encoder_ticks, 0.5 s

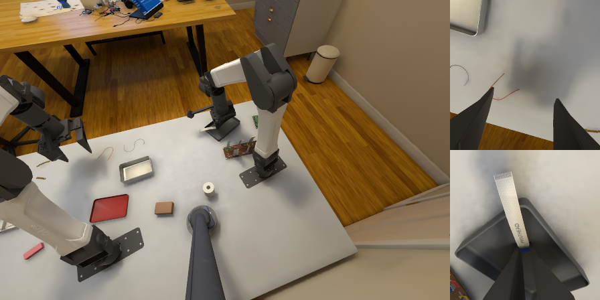R joints 10 10 116 59 98 109, 344 -231 18, -6 -15 -99, 99 -14 -4, 12. L joints 1 26 75 81 90 0, 397 295 114, -2 -1 -100, 2 100 -1, 75. Camera -101 -32 629, 44 -24 -86, -48 -88 0
2166,2166,3369,2715,3164,3286,12,2056,2340,2899,2965,3067,2046,75

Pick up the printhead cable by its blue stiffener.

2303,2124,3263,2824,3222,3294,8,2056,2340,2899,2965,3067,2046,75
